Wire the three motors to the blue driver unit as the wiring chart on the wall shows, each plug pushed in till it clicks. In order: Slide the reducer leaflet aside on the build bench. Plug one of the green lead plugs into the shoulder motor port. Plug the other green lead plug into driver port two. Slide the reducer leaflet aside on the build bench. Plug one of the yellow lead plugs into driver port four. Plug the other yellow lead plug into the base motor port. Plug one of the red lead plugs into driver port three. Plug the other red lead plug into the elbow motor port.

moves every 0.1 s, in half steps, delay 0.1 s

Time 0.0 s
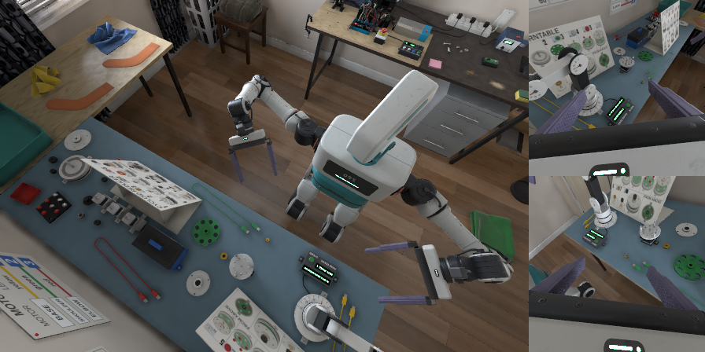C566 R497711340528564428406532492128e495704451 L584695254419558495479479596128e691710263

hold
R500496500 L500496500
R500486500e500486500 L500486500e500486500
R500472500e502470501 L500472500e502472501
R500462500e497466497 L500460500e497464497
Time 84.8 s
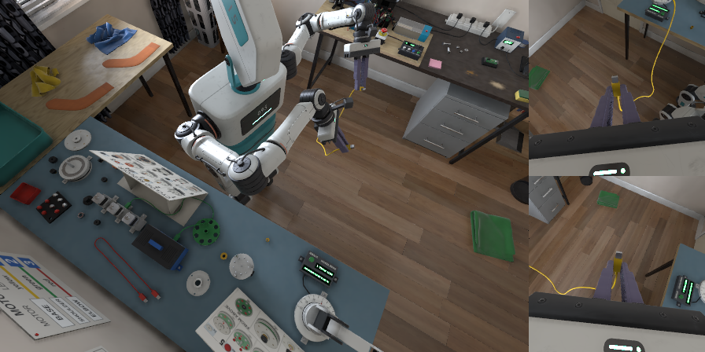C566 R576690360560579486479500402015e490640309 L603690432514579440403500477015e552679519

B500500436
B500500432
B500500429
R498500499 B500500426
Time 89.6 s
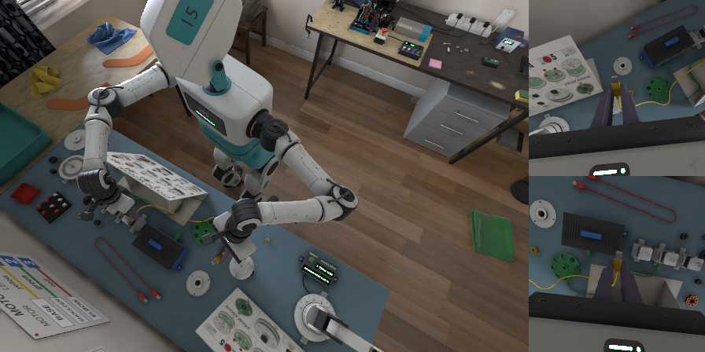C566 R379724305496600492411500546015e368661383 L467699265468591473434500575015e555669300

R459570553508506495500 L453532528510476491500e442490466
R467570554505502498500 L455534528509478493500e443496470
R474574548 L457538529508480495500e445498475
R479576539 L459536530508482495500
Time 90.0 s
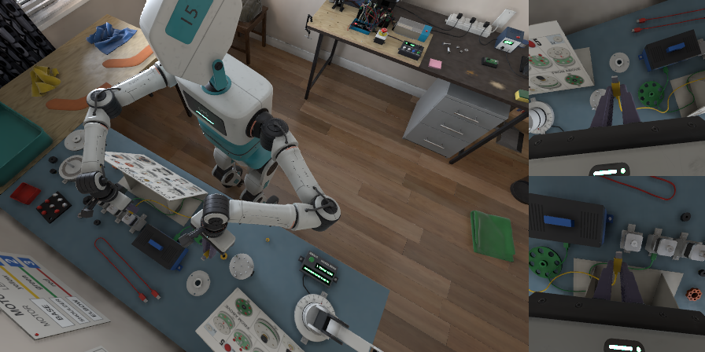C566 R370739316500600500413500550015e359668391 L457707270480594474421500562015e542667293

R486576531 L459536530508484496500
R490574522 L461536530505488498500
R495570513 L464532527503492497500
R497564507 L469528525503496499500
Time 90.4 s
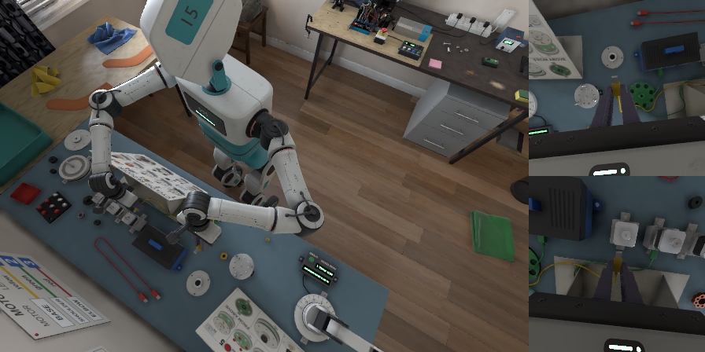C566 R366756323500600500413500550015e355676396 L448715277486596477414500552015e530668289

R501556503 L479520518
R502548501 L489512511
R500538500 L496506505
R500528500
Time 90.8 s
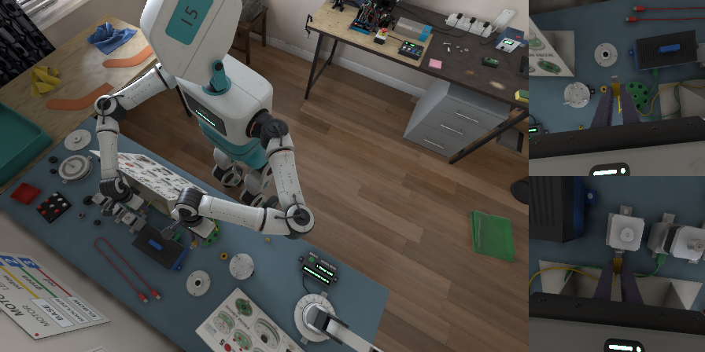C566 R366769324500600500413500550015e356683396 L443719281487597477413500550015e525669287

R500514500
R500506500 L500500500
R500502500
hold
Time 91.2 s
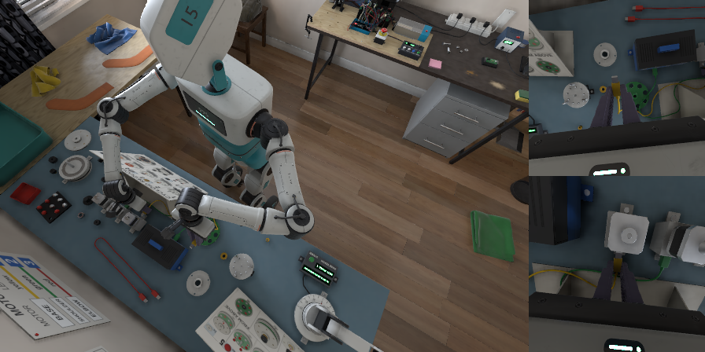C566 R366773324500600500413500550015e356685396 L443720281487597477413500550015e525669287

hold
hold
R496498499500502500500
R493498495
R495500492
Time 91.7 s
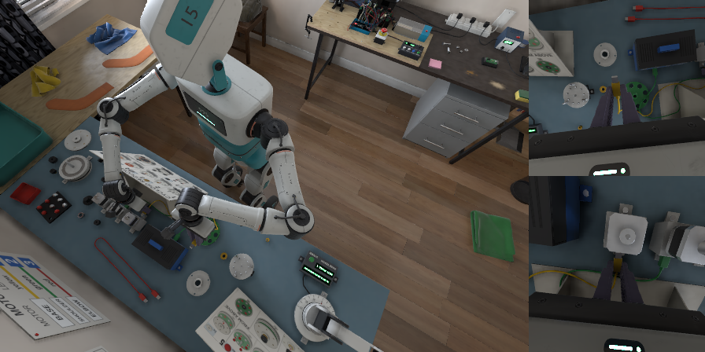C566 R366773324500600500414500550015e356685396 L443720281487597477413500550015e525669287

R495500492
R495500492
R495500490
R495500490
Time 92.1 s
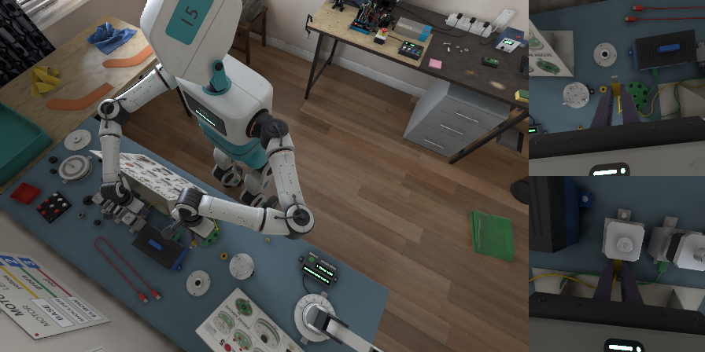C566 R365773322500600500414500550015e357685395 L443720281487597477413500550015e525669287

R495500490497500501500
R493500489
R492500486495500502500
R490500486
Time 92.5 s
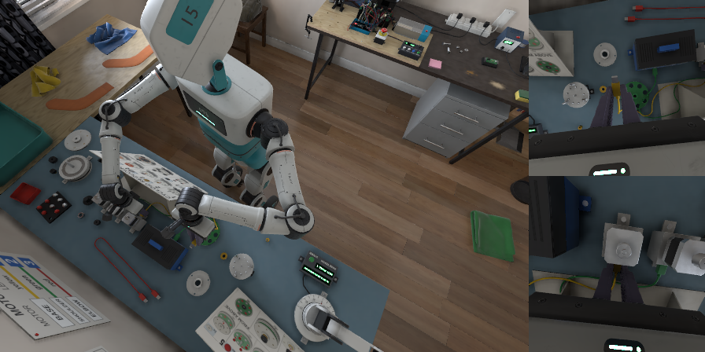C566 R364773321500600500414500550015e358686393 L443719281487597477413500550015e525669287

R491500484495500502500
R488500481
R487500478
hold
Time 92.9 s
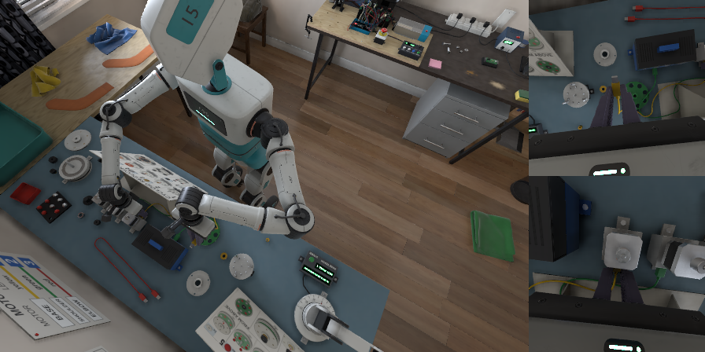C566 R363773319500600499414500550015e359686393 L443719281487596477413500550015e525669287

R491500484
R492500488
R495500492
R497500497497500501500
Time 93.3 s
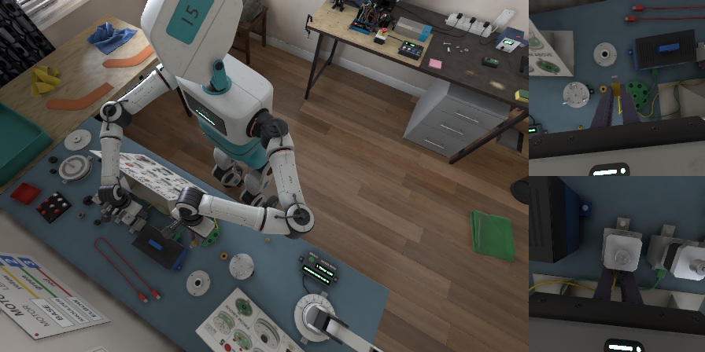C566 R363773319500600499414500550015e360686392 L443719281487596477413500550015e525669287

R500500500500500500500
R501500503503500499500
R502500507
hold
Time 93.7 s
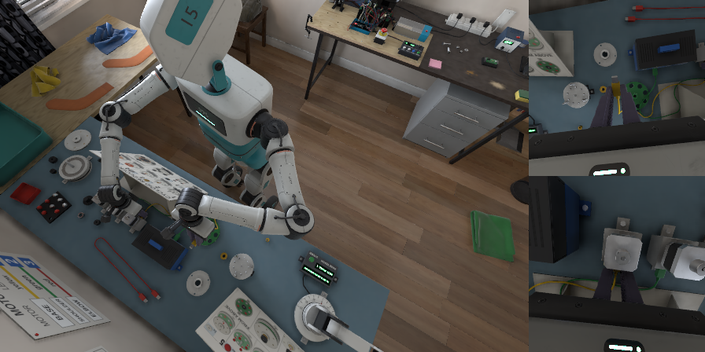C566 R363773319500600500413500550015e359686392 L443720281487597477413500550015e525669287

L499498502
L499498502
hold
R502500507502500501517
hold
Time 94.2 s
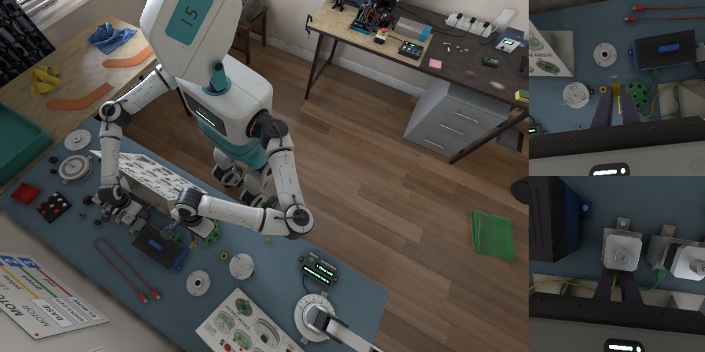C566 R363773319500600499413500550015e359686393 L443719281487597477413500550015e525669287

R500500504
R501500503 L502500501
hold
hold
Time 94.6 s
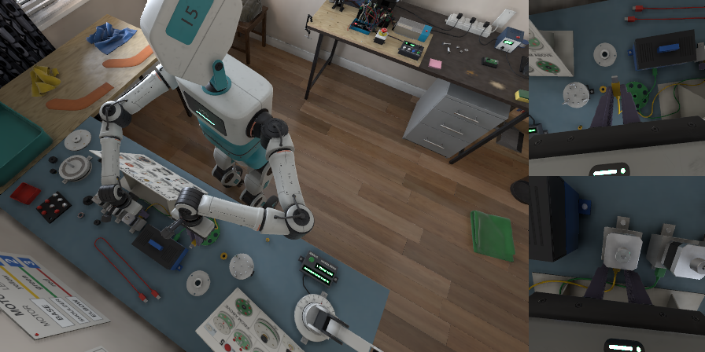C566 R363773320500600500413500550032e359686392 L443719281487597477413500550015e525669287

R502490501
R501480503
R500464504 L498502499
R500450504 L496506500503498499500
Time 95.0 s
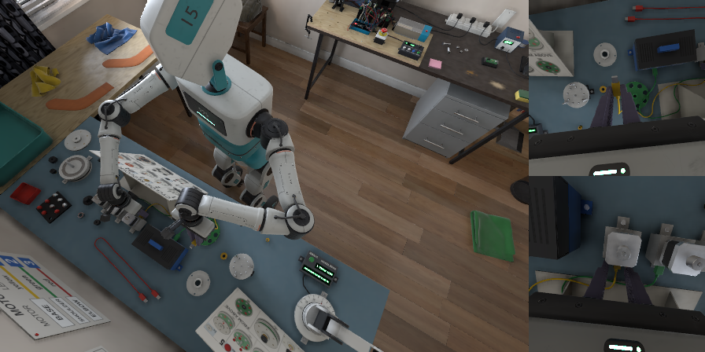C566 R363770320499600500413500550032e359685393 L443720281487597477413500550015e525669287

R500434504 L486518503503500497500
R498424506501498498500 L475532505506500496500
R488414504 L460546511508500495500
R480410503501496498500 L448556515510500495500
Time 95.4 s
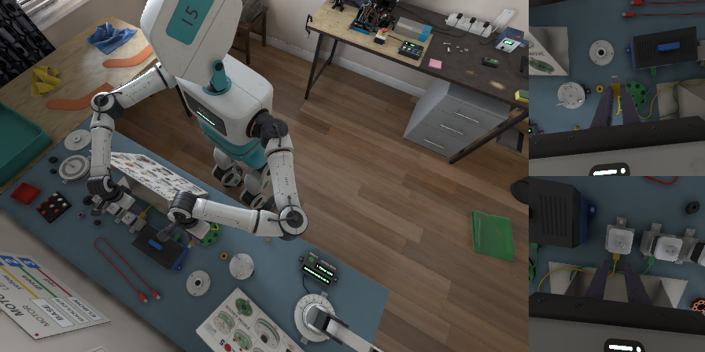C566 R363755321500600500413500549032e356678395 L439725282490598481413500550015e521671286

R471404502502492501500 L437560521513500494500
R467400503502492501500 L430558527515500493500
R463402508498492499500 L425548536514500492500
R460408517495492502504 L423540542513500494500
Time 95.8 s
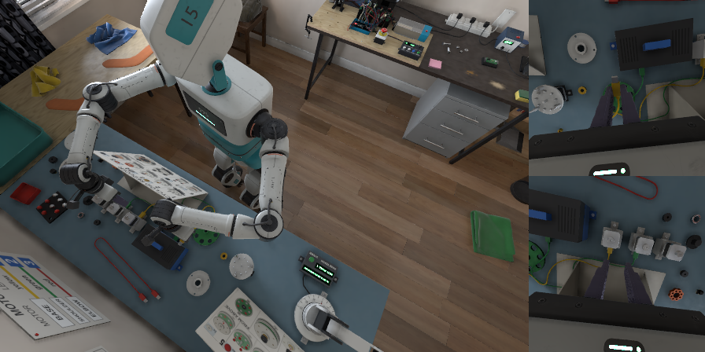C566 R357733322500600499411500545032e355668397 L425738287496600492413500550015e505676286

R455414528490494505500 L422530548510500495500
R451420539483496506500 L424526551508500496500
R448424549479496509500 L424526551505500498500
R446428554478496509500e467472601 L424530549
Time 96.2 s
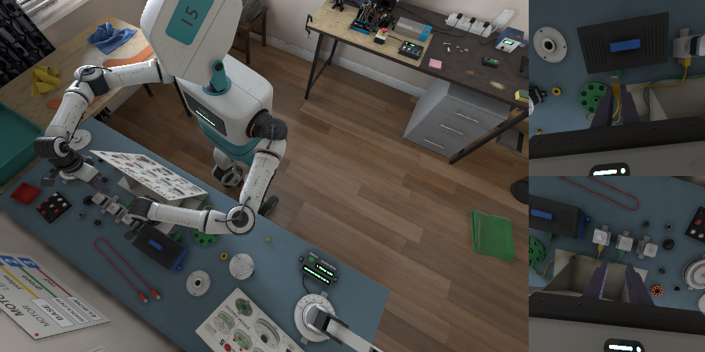C566 R346714329496599489409501541036e349659408 L408744298501600500413501550015e485679290

R445430556478498509500 L433540543e437514532
R445430556478498509500 L444548537e446516531
R447436561477496511500 L458552527
R449448568477498511500 L470556519
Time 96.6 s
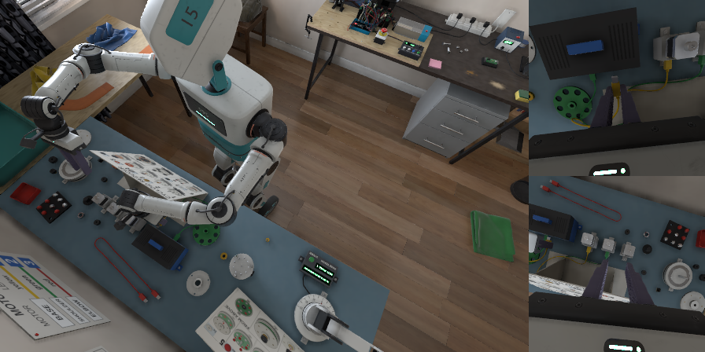C566 R334699341489595471408501538036e343655430 L394754307501600500413501550015e469683298

R454460579475500510500 L480556514
R458470585475498510500 L488554508
R458476591476500508500 L496550505
R460482592478500509500 L499542504
